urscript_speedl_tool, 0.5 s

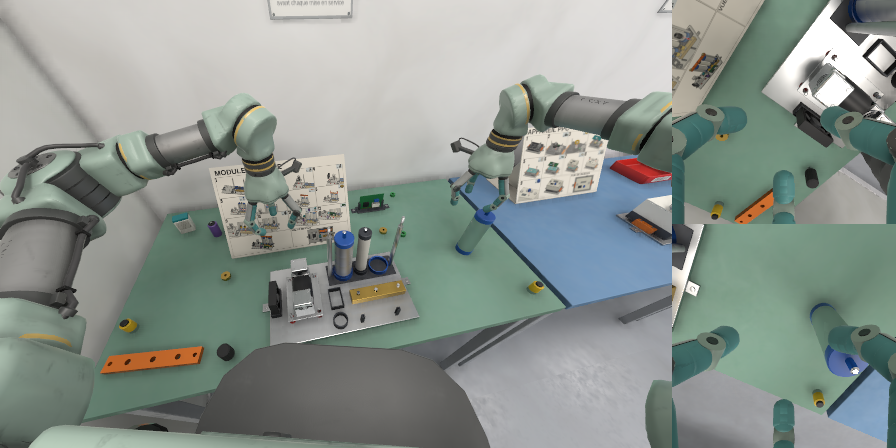R 362 385 469, -1 100 0, 98 1 19, 73, tips 0 -45 147, 39 22 147, -39 22 147. L -150 394 390, 0 100 0, 98 0 -19, 61, tips 0 39 146, 33 -20 146, -33 -19 146. Base. Camera 1493, 0 72 70, 100 0 0

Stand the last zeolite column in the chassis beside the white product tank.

speedl(in_tool([0.015, 0.150, 0.035, 0.00, 0.01, 0.42]), a=5) # right
rq_move(123) # right
set_thumb([0.000, 0.000, 0.000]) # right
set_index([0.000, 0.000, 0.000]) # right
set_middle([0.000, 0.000, 0.000]) # right
speedl(in_tool([0.000, 0.001, 0.000, 0.00, 0.00, 0.00]), a=5) # left
rq_move(145) # left
set_thumb([0.000, 0.000, 0.000]) # left
set_index([0.000, 0.000, 0.000]) # left
set_middle([0.000, 0.000, 0.000]) # left
set_base([0.000, 0.000, 0.000])
